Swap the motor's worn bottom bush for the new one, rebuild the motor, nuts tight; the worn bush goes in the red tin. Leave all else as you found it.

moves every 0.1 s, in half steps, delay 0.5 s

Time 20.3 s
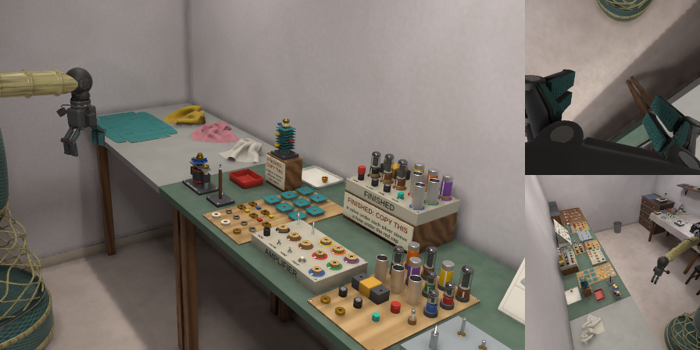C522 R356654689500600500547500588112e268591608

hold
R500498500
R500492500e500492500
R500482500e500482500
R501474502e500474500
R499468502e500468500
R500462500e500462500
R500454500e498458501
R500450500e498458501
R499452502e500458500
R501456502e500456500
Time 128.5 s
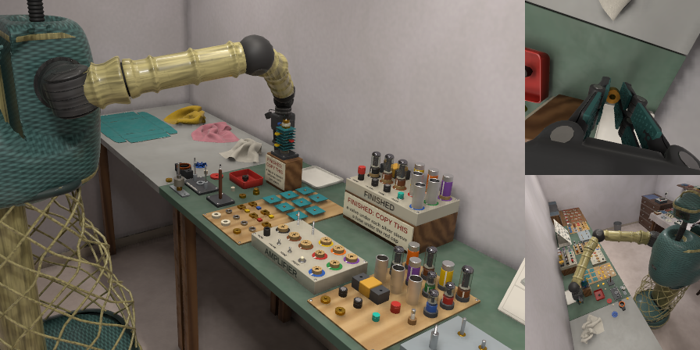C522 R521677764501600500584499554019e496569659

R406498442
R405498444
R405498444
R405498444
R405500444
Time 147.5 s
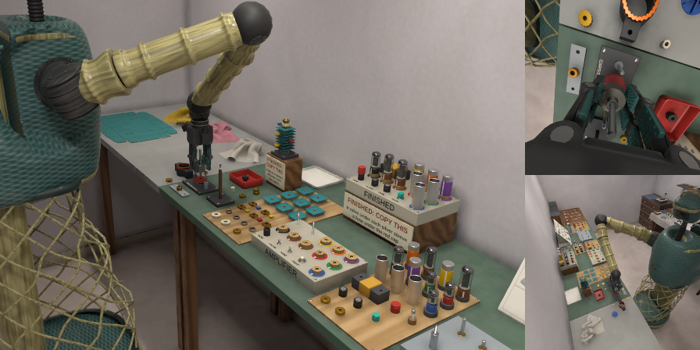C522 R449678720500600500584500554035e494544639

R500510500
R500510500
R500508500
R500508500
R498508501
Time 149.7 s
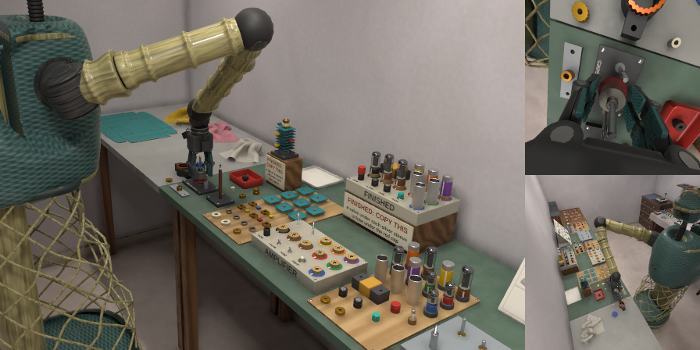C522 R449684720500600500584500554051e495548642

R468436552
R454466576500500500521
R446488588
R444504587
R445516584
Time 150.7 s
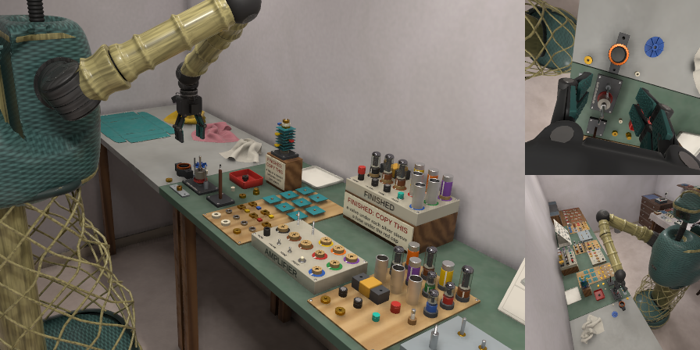C522 R437656739500600500584500555071e485531653

R499550498
R499526498500500500500
R501510498
hold
hold
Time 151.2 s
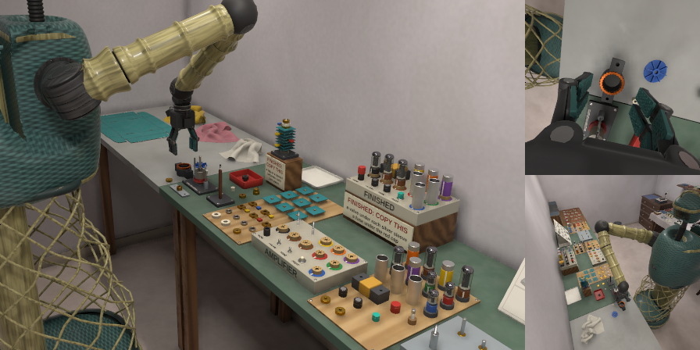C522 R430675750500600500584500554072e484542673

hold
R498508501
R498520501
R500536500
R500544500
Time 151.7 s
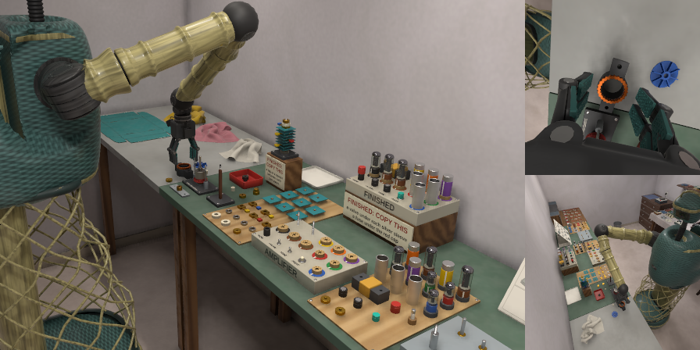C522 R430683749500600500584500554072e484547676

R500538500
R500526500
R500512500
R500504500
hold
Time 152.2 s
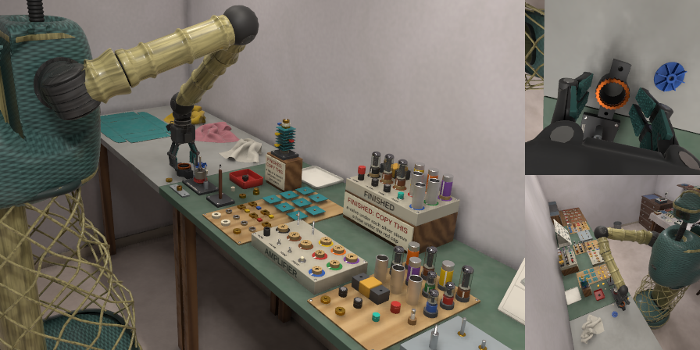C522 R430689749500600500584500555072e485550678

R500500500500500500471
R498500501
hold
hold
R500500500
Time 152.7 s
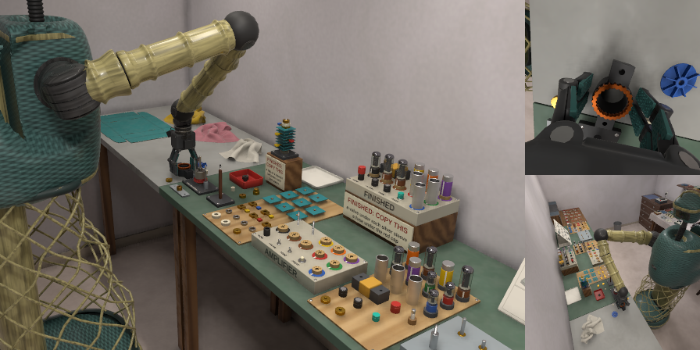C522 R430694750500600500584500554072e485554680

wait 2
R500488500
R500472500
R500448500
R500428500
R498424501
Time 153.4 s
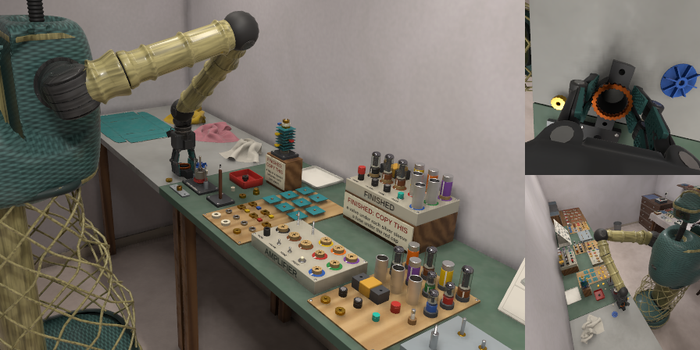C522 R430694750500600500584500555055e485554680

R500426500
R505428495
R512432482
R525436460
R538440440
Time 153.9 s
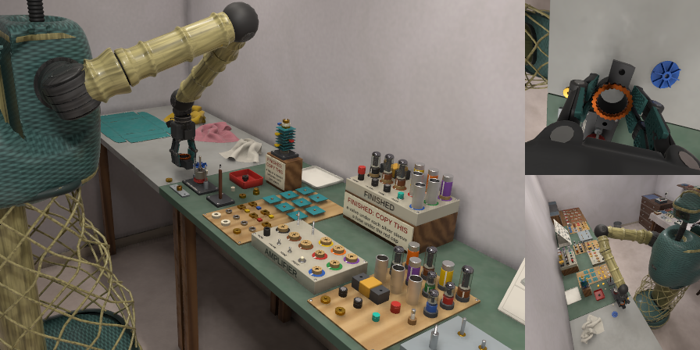C522 R430682749500600500584500554055e484548676

R547448426
R551454419
R553466416
R550484421
R535526445
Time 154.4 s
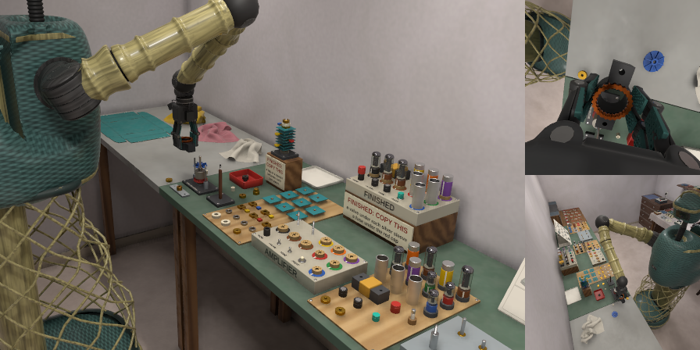C522 R434663743500600500584500555055e484535663

R518562475
R504562493
R500538500
R498512499
hold
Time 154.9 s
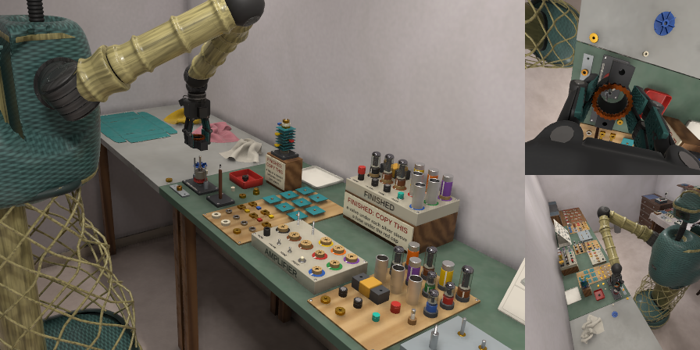C522 R448656722500600501584500555055e488530633

R500498500
R501498502
hold
hold
R498498501
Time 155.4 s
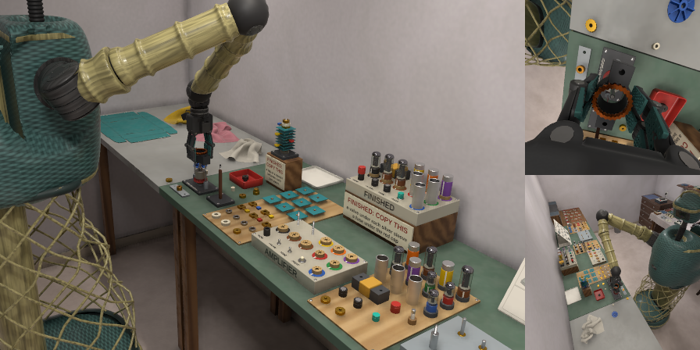C522 R449667720500600500584500555055e491536635

R498502501
R500504500
R500502500
R500502500
R498506501
R498508501
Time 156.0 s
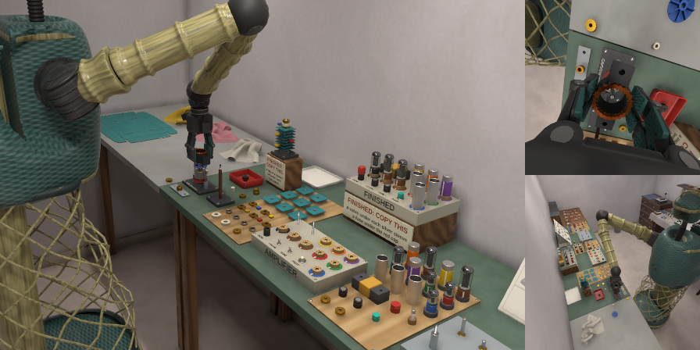C522 R449668720500600500584500555055e491536635

R500508500
R500506500
R498506501
R498508501
R500508500
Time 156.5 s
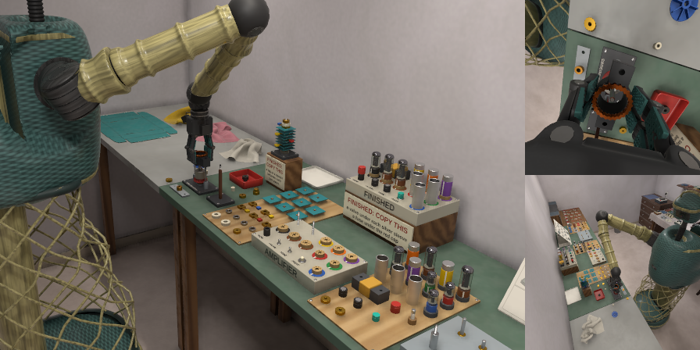C522 R449670720500600500584500555055e492538636

R500504500
R499500498
R500498500
R499498502
hold
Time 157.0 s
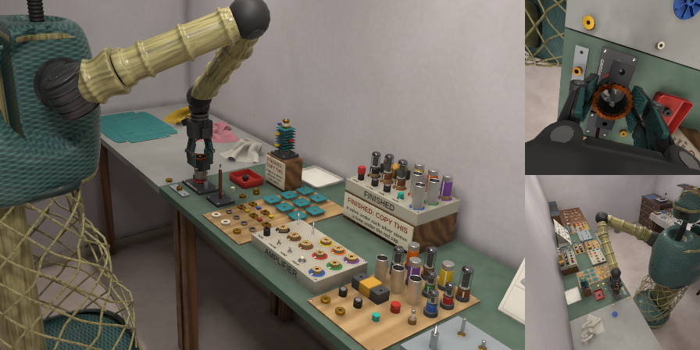C522 R449673720500600500584500554055e492539637

R498498499
Re503506495
hold
R501500502
R501506502
